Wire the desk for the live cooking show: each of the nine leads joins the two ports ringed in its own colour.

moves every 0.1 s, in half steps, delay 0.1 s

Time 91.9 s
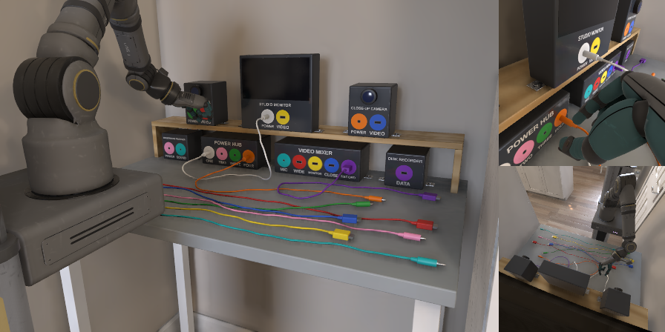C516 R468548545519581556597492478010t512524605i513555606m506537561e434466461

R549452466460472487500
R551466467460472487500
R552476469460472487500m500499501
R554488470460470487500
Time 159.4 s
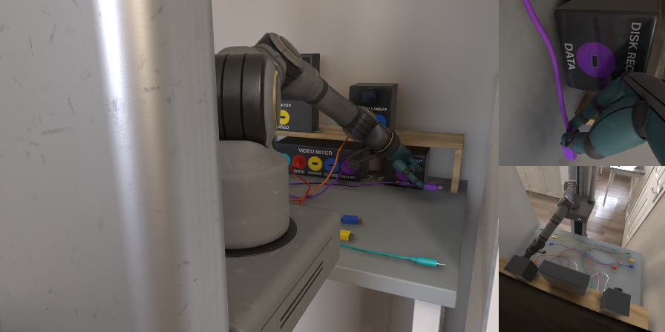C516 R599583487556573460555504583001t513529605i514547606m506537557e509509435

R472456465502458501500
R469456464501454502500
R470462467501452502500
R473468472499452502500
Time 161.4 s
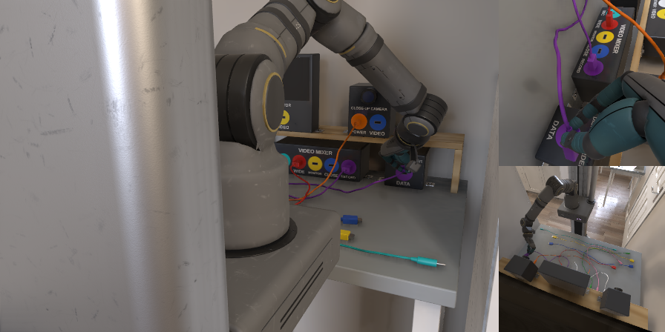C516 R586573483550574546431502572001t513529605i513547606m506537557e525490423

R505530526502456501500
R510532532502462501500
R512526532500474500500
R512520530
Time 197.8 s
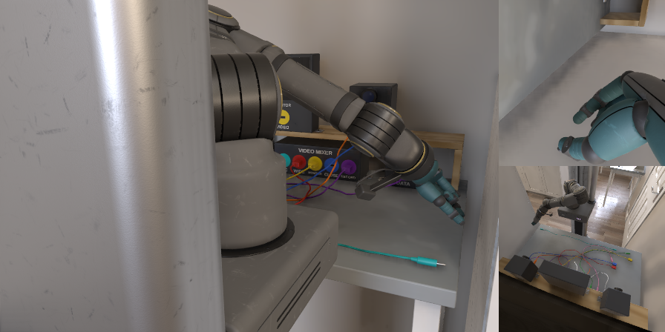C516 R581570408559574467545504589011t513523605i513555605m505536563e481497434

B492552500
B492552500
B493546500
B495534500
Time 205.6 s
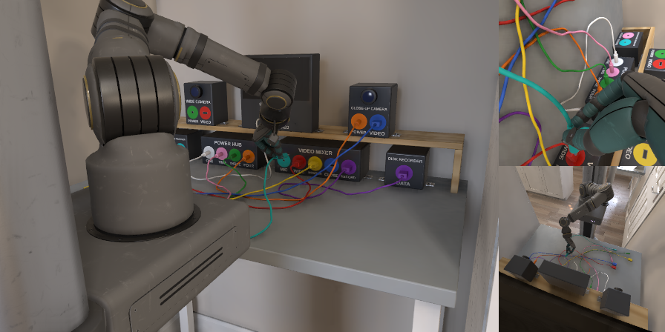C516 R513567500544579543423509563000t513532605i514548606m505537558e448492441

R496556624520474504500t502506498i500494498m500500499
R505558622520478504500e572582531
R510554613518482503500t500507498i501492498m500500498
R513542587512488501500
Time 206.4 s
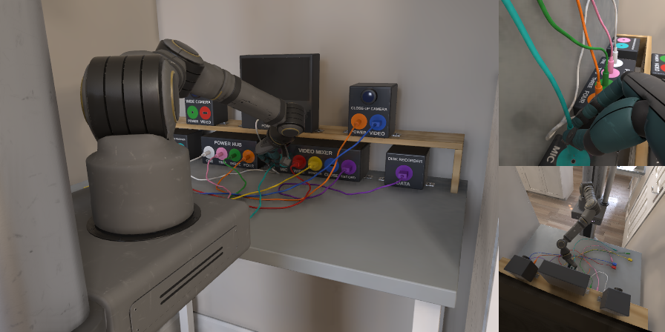C516 R514580529534573559413500549000t513532605i513547606m505538555e466511447

Rt500505499i501495499
Rm500499501
Rm500499502
Rt501506498i501494498
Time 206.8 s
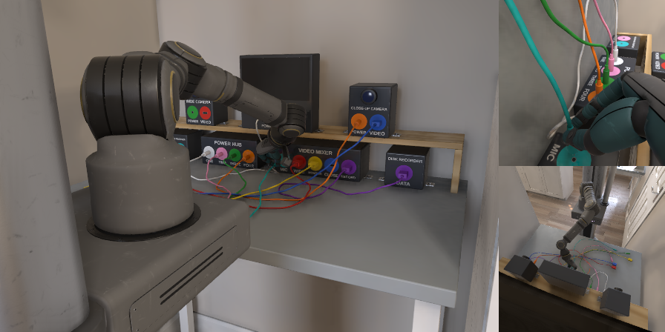C516 R515580530534573559413500550000t513531605i514547606m505537555e467511447

hold
hold
hold
R505498504
R509498507498502501500
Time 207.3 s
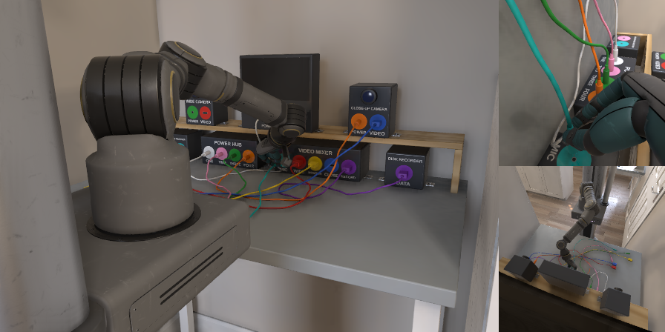C516 R515580530534573559413500550000t513531605i514547606m505537557e467511447

R510498509
R508500508
R507498510
R509498511
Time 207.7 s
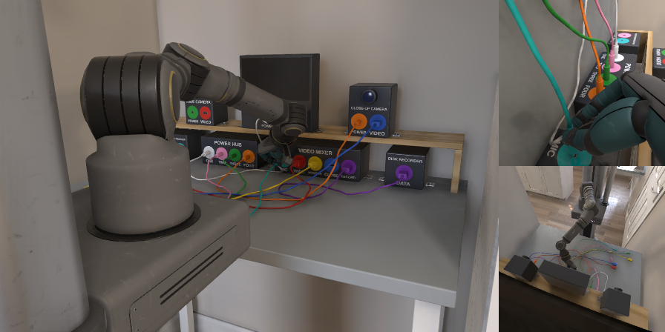C516 R516580531534574558414500550000t513531605i514547606m505537557e469513447

R508498508
hold
Rt500507498i501493498
Rt500508498
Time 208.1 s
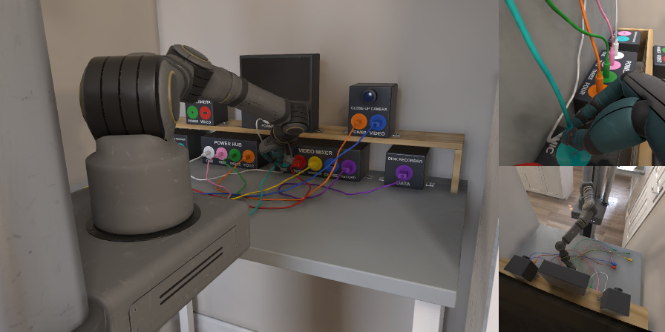C516 R517580532534574558413500550000t514531605i514547606m505537557e470513447

Rt500509497i501492497m500500499
Rt500510497i501491497m500500498
R506500508t500514495i501487495
R510500515t501516494i502485494m500501498
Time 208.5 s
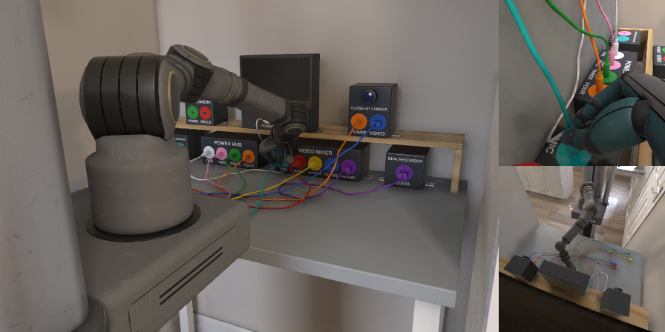C516 R517580532534574558413500550000t514531605i514546606m505537556e470513447

R517500521
R520500524m500501498
R520498524t500515495i502487495
Rt499509497i501493497m500499500
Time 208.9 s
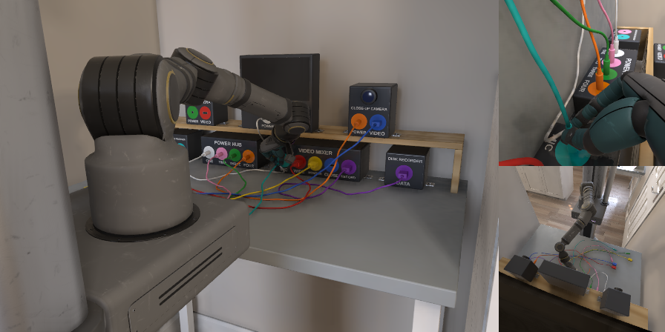C516 R518580535534574558413500550000t514531605i514545605m505538553e474515446

R511502512m500499502
R507502504
R502502499i501493498m500500503
R502502494
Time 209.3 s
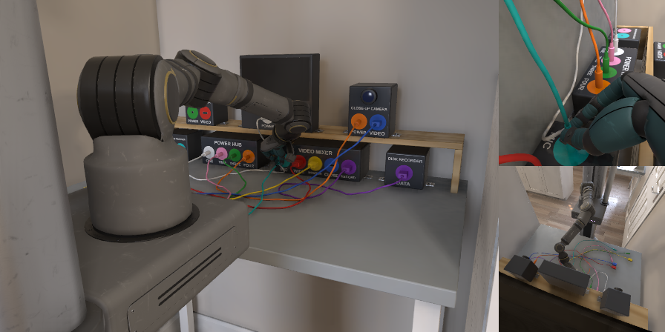C516 R518580535534574558413500550000t515531605i514546605m505537555e473515447

R502502494
R501502496
R501500498
Rt501510497i502490496
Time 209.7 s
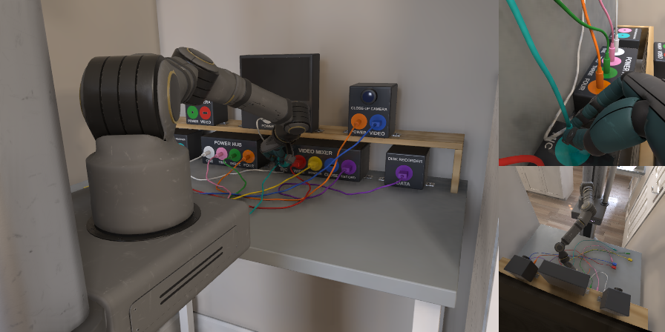C516 R518580534534574558414500550000t513532605i513547606m505537557e472514447

Rt501511497i502489496m500500499
Rt501509497i502491497m500500498
Rt500507498i501493498
R501498498t500503499i500497499m500500501
R499498496t500494500i499505500m500499503
R499496496t500488500i499511500m500500503
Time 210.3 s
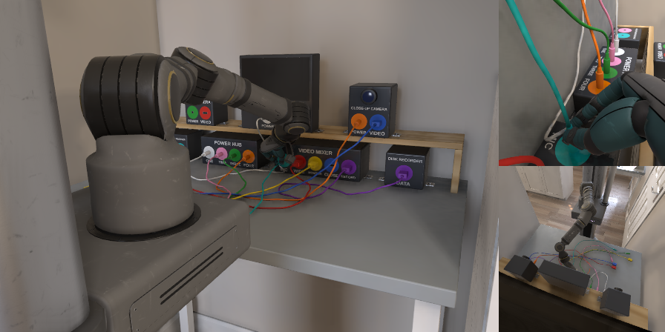C516 R518580534534574558414500550000t513532605i513548606m505537556e472514447

R496490491t500488499i499511499m500498504
R489468478
R481444464499500502500t500496500m500499503
R478422459498506508500e451436497
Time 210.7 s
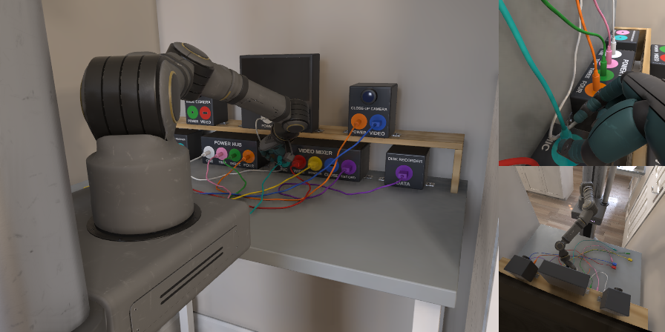C516 R517577532534574558414500550014t513520604i513558605m505535560e470512447

R480412461496510515500m500501501e455434489
R483410470492518527500m500501501e466440486
R488408478490522535500e483442485
R490410483489526538500
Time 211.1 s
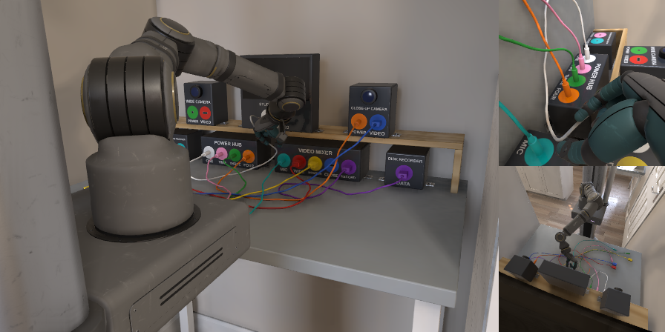C516 R513561525529579553419491558016t513519605i512559605m505536562e462499445

R490412485489526538500
R488422484489528538500i500499501m500501501
R486432482489528540500
R483446479489528540500i500499500
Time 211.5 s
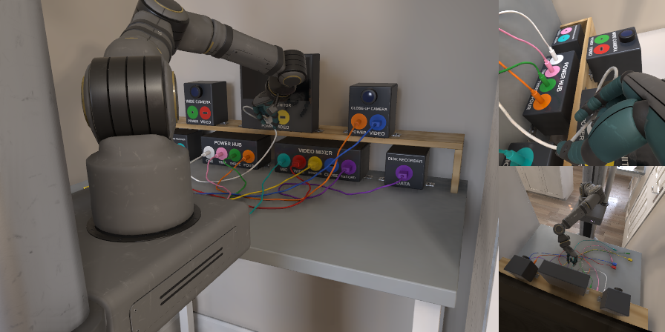C516 R511550523520587545430480569016t513519605i512559606m505536562e461492442

R479456478489526540500
R476470475489526538500
R473482472489526538500
R471494471489528540500
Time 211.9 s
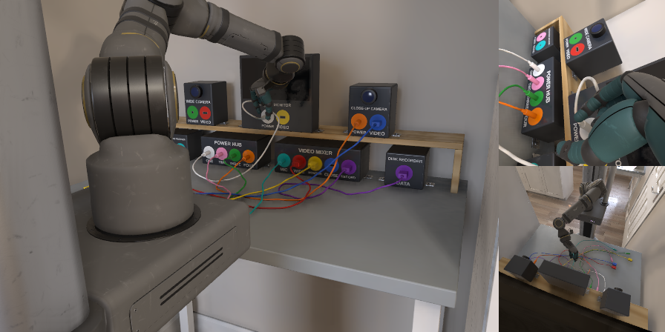C516 R507543519505593537448471580016t513519605i513558605m505537563e459485439

R469502468489528540500
R467506468489526540500
R468508466489526538500e480480484
R468508466489526538500
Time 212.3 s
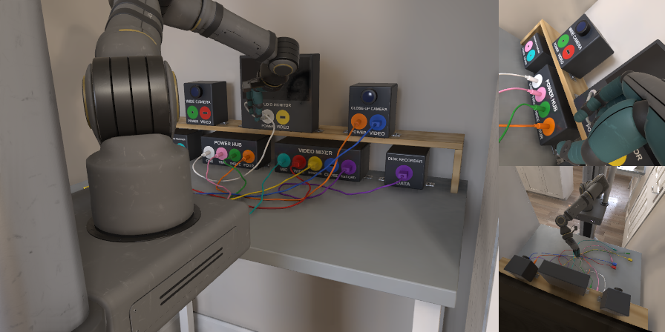C516 R500543512487594531471466590016t513519605i513558605m505537563e456479435

R468508466489528540500
R467508468489528540500
R467508468489526540500
R468508466487526538500
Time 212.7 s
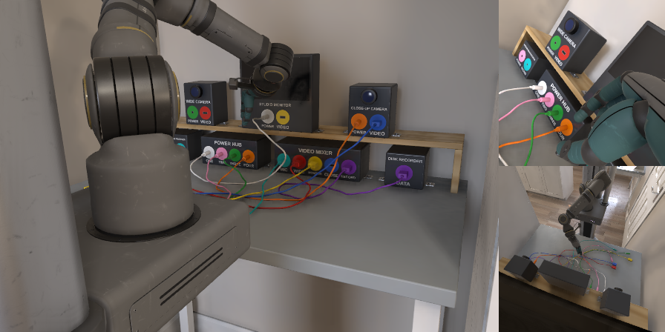C516 R494545507470591529494468595016t513519605i513558605m505537563e453476432

R468508466489526538500
R468512466489526538500
R468520466489528540500e490486485
R468530466489528540500
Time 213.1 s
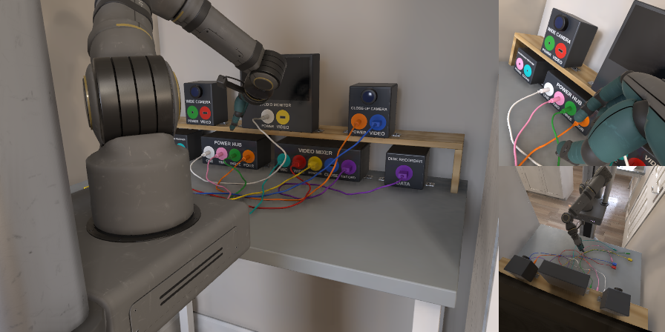C516 R488547501455584529515475596016t513519605i513558605m505537563e452472429

R468542466489526540500
R470554467489526538500
R470566467489526538500
R470578467489528538500e501528525
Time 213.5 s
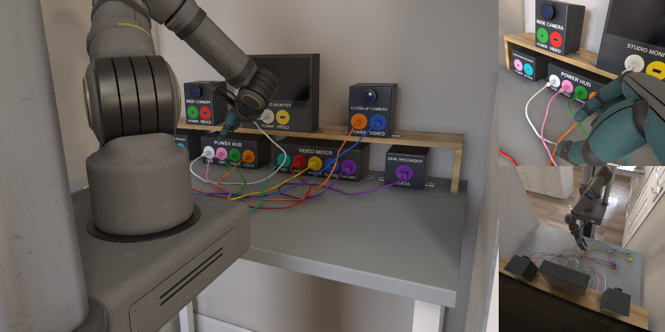C516 R482555496441574532534487593016t513519605i513558605m505537563e452472429

R472584467489526538500e501536532
R477574473491522533500e502536530
R483556479493518525500e504530524
R489536487496510515500
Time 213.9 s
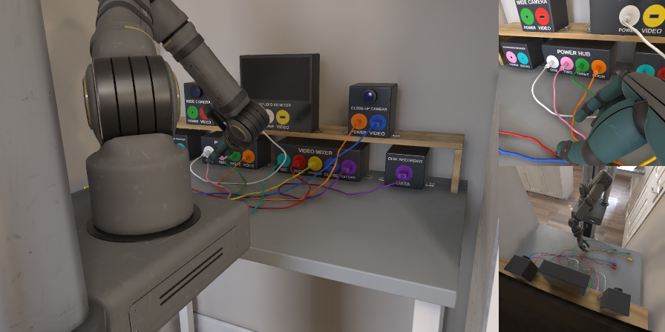C516 R477566492433565536547499588016t513519605i513558605m505537563e452477433

R494520492497506510500
hold
hold
hold
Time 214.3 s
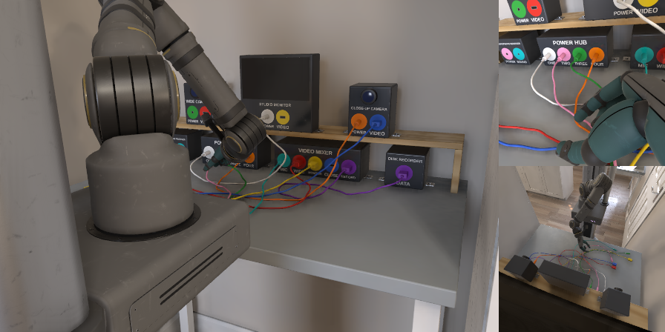C516 R476569490431561538550504586016t513519605i513558605m505537563e452479435

hold
B502508500
B505521500
B508535499
B510547499
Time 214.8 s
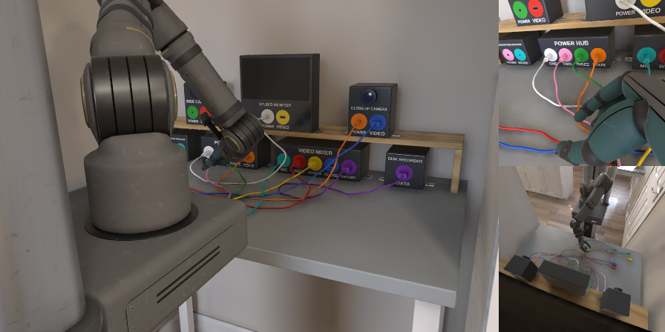C516 R474569492430561538550504586016t513519605i513558605m505537563e449479437

B511555499
B512558499
R500500500 B512556499
B511551499
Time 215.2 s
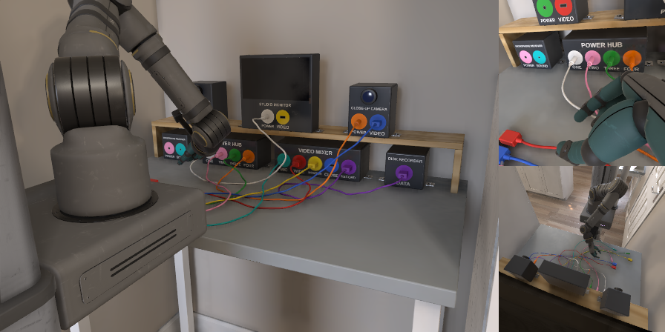C516 R456569507431561538550504586016t513519605i513558605m505537563e432479452

B509542499
B507529500
B503514500
hold
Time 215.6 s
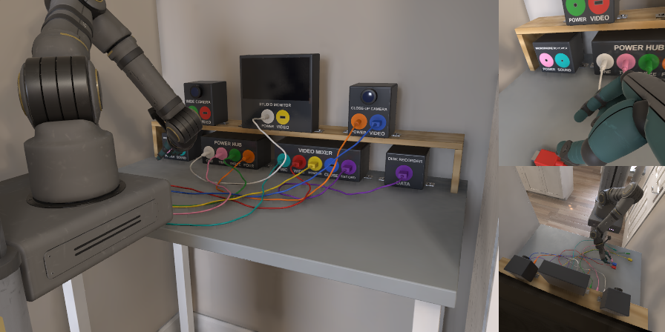C516 R441570520431562538551504586016t513519605i513558605m505537563e417479465

hold
hold
hold
hold
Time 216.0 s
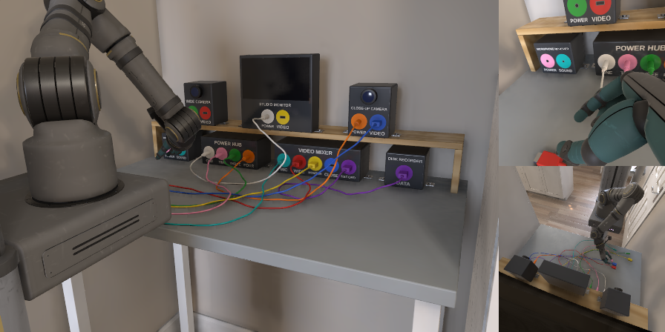C516 R441569520431561538551504586016t513519605i513558605m505537563e417479465

hold
R501528498
R499556498
R499566498
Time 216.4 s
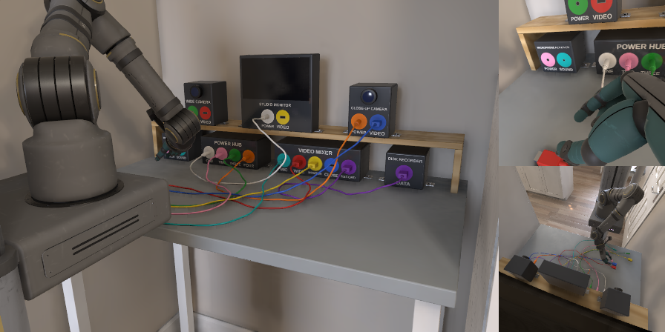C516 R441573520431561538551504586016t513519605i513558605m505537563e418482467

R499556498
R501536496e501534517
R501520496
R501508498
